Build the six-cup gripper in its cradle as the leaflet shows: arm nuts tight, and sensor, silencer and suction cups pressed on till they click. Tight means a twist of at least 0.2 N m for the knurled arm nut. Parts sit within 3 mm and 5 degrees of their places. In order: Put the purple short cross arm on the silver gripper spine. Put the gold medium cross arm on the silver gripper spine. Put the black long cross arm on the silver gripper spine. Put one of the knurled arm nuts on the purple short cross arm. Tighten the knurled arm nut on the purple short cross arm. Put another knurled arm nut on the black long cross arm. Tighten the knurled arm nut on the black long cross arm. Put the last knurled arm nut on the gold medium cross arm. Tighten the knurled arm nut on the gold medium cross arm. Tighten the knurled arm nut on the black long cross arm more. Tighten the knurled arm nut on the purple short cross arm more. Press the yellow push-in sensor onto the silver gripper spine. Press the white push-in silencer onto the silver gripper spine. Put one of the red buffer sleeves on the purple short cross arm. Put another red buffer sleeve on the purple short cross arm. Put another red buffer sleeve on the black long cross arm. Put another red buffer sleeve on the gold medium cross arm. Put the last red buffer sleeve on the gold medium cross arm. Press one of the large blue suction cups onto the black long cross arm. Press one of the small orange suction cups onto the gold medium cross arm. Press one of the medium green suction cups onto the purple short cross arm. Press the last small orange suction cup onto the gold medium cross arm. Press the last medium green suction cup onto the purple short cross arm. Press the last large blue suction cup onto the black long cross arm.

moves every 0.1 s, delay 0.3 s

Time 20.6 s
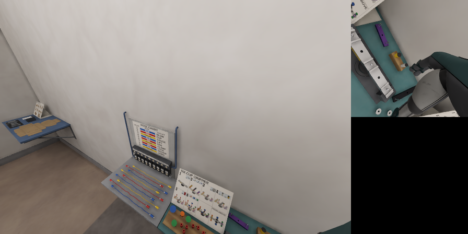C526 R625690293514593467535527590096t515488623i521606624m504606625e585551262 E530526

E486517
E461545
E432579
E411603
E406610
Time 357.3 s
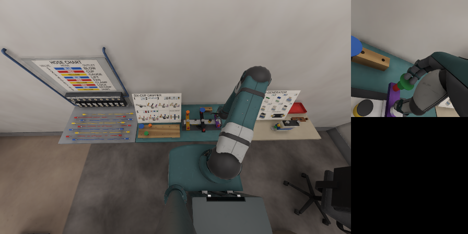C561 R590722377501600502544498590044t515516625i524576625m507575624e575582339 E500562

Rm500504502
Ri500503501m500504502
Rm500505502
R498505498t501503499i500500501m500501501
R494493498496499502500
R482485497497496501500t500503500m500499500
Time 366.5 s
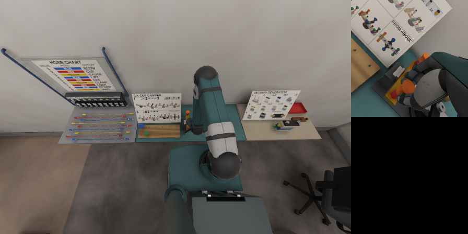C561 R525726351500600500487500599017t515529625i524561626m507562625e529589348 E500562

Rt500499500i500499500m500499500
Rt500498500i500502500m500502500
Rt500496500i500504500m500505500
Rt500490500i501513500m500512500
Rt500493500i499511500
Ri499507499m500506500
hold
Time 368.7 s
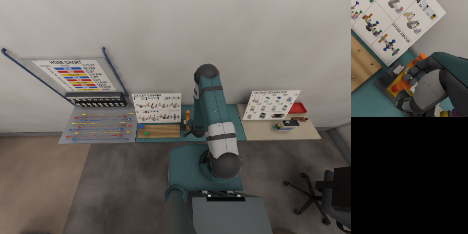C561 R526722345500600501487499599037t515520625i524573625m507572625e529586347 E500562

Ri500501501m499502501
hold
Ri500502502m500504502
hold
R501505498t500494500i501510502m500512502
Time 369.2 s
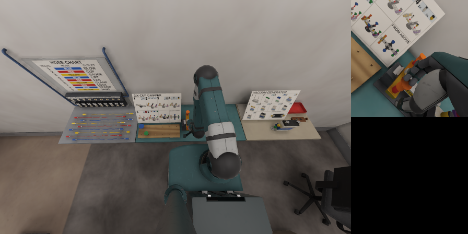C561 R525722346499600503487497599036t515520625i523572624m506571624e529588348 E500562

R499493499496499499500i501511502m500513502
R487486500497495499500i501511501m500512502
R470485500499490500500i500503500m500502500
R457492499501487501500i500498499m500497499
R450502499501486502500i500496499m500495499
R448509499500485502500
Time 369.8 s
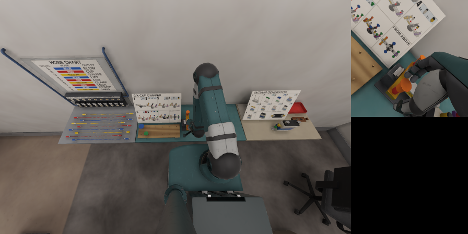C561 R521718345500600501482499598054t515515625i524583626m506584627e523581344 E500562

R448512499500486502500
R448513498501487502500
R448513498501488502500
R448514498500488502500
R448514498500489502500
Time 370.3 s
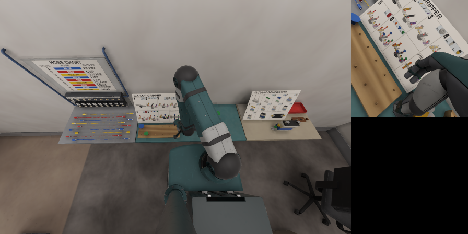C561 R496721345497600502457497590050t515514625i524579625m506580626e502584337 E500562

R449513498501490502500
R450513498501491502500
R449514498500492502500
R449514498500492502500
R450514498500493502500
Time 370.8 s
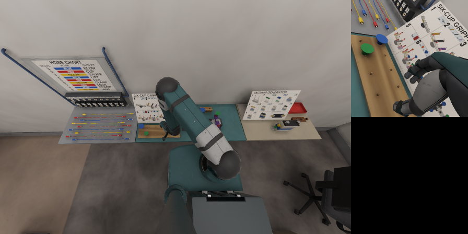C561 R468729345494600502440495579050t515514625i524579625m506579626e486591328 E500562

R450514498501493503500
R454513498501494503500
R462511498500496502500
R475507499500497501500
R489503499
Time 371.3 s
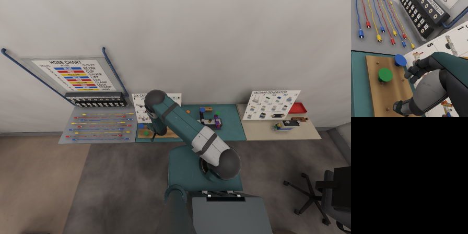C561 R441737344490600501429492570050t515514625i524579625m506579626e475600320 E500562

hold
hold
hold
R500500500
R500502500
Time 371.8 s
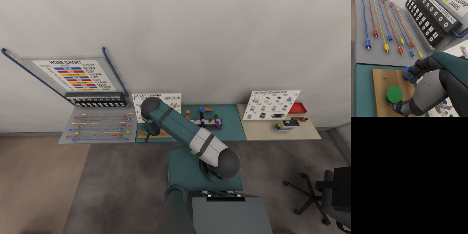C561 R432739344489599501427491568050t515514625i524579625m506579626e473603318 E500562

R499513500
R498525500
R498529500
R498526500500500500500
R499515500
hold
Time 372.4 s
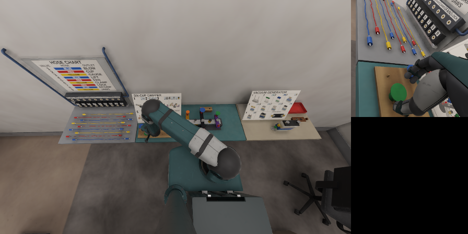C561 R431746344489599500427491567050t515514625i524579625m506579626e473611318 E500562

hold
hold
Rt500506500i500494500m500494500
Rt500512500i500488500m500488500
Ri500488500m500488500
Rt500511500i500488500m500487500
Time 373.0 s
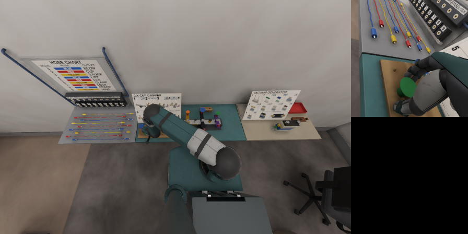C561 R431752344489599500427491567050t515514625i524579625m506579626e473615318 E500562

Rt500510500i500494500m500494500
Rt500504500i500494500m500495500
Rt500501499i499499499m500500499
Rt501500499
hold
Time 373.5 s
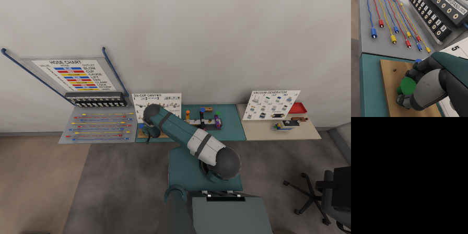C561 R431752344489599500427491567021t515528625i525565626m506563626e473615318 E500562

Rt501503499i500498500m500498500
R502498500
R507488501500501500500
R514478501500502500500t500502500
R529476498500504500500
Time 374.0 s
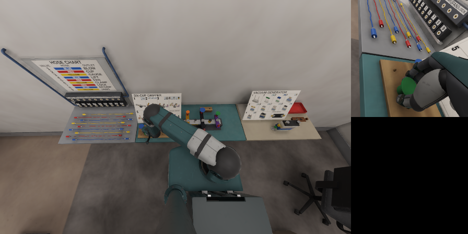C561 R431752344489599500427491567020t515528624i524564625m506563625e473615318 E500562

R543479496500505500500
R550483493500506500500
R552487490500507500500
R553489489500507500500
R553489489500508500500
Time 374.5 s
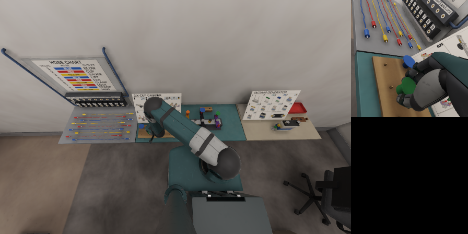C561 R446741343489599501431491572020t515528624i524564626m506562625e477603323 E500562

R553490489500509500500
R554491488500509499500
R554491488500510499500
R554490490500512500500
R554490492500514500500
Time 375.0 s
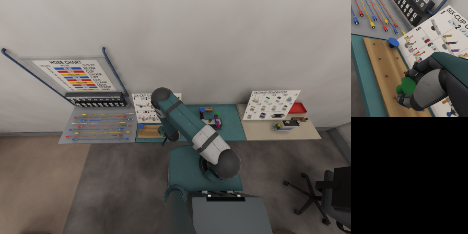C561 R474735337488599503443491581020t515528624i524564626m506562625e486600331 E500562

R555490494500515499500
R554490497500517499500
R553490500500519500500
R551490503500519500500
R549490505500519499500
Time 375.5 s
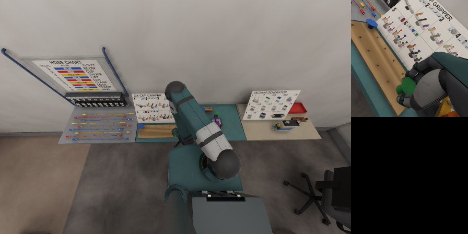C561 R502729332490599506464491593019t515528624i524564626m506562625e505602343 E500562

R547491508500519499500
R546491510500519499500
R546490513500518499500
R547489515500518499500
R548489519500518500500
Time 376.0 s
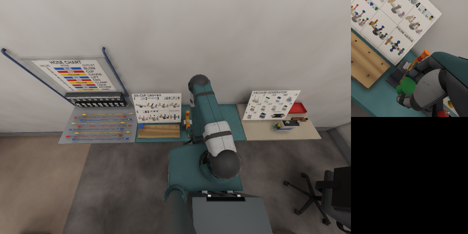C561 R528724334492599509498491600019t515528624i524564626m506562625e534600350 E500562

R549489521500517500500
R551490522500516499500
R551491521500515499500
R552494520500514499500
R552497519500513499500
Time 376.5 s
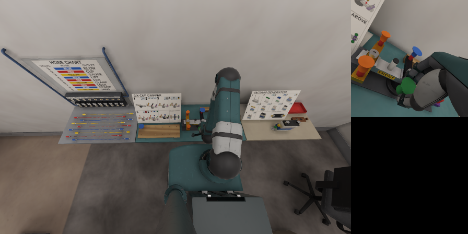C561 R553718344495599510531492595019t515528624i524564626m506562625e560587345 E500562

R553501517500513500500
R552505513500512500500
R545509509500510499500
R535510505500507499500
R520507501500504499500
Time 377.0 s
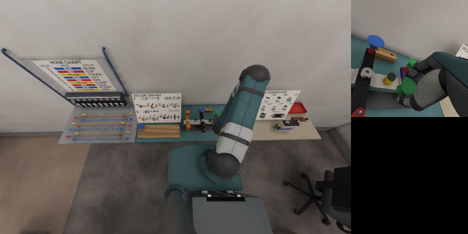C561 R580717355498599511554492584019t515528624i524564626m506562625e578581336 E500562

hold
R502500499
hold
hold
hold
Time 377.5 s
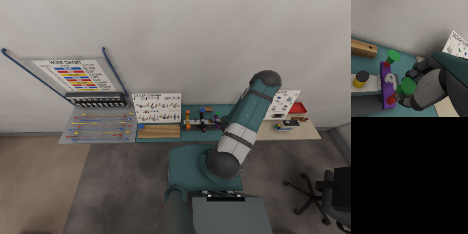C561 R592720356499599511561491579019t515528624i524564626m506562625e584583334 E500562

hold
R499500500
hold
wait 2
R500500500499498499500
R499501500497495497500
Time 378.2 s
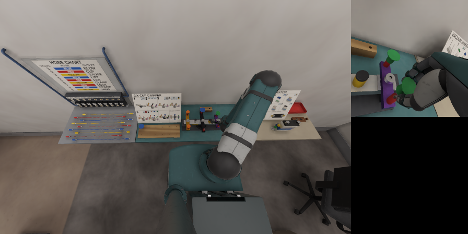C561 R593720356500599511561491579020t515528624i524564626m506562625e584583334 E500562

R499502500497494496500
R499502500497494496500
R500502500497494497500
R500501500497494497500
R499501500497494496500
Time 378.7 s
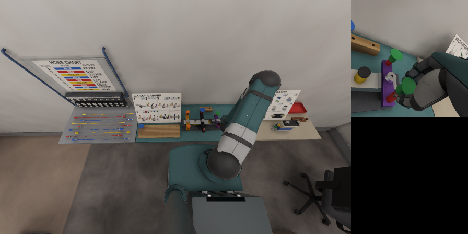C561 R592721356504600507554492584020t515528624i524564626m506562625e583583334 E500562

R499502500497494496500
R499502500497494497500
R499502500497494497500
R499503500497495497500
R500506500498495497500
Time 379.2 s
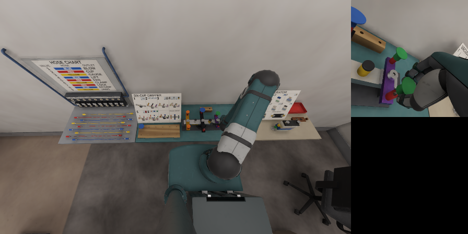C561 R592722356510599502544493590020t515528624i524564626m506562625e583583335 E500562

R500510501
R500512501
R500508500
hold
hold
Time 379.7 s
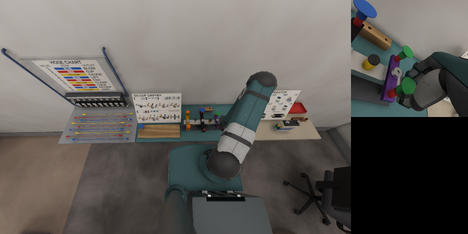C561 R592726356514599500537495593020t515528624i524564626m506562625e583587336 E500562

hold
Rt500501500i500499500
Rt501500500i500499500
Rt500498500i500502500m500502500
Rt500496500i500504500m500505500
Rt500490500i500511500m500513500
Rt500489500i500512500m500514500
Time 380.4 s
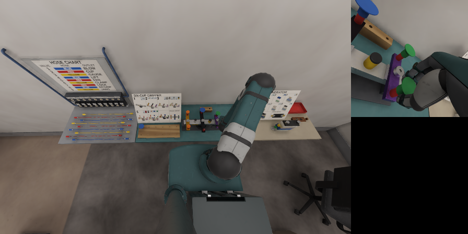C561 R592727356514599500537495593021t516527625i524565626m506562625e583588336 E500562

Rt500493500i499508500m500510500
hold
Rm500501500
hold
R499493500
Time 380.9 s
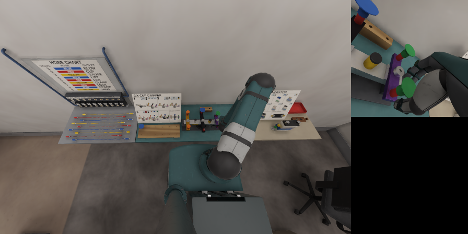C561 R592727356514599500537495593046t515516625i524577626m506577625e583588336 E500562

R498480500
R497476498500503503500
R498484495500509508500
R499493494501511509500
R499497495501511508500
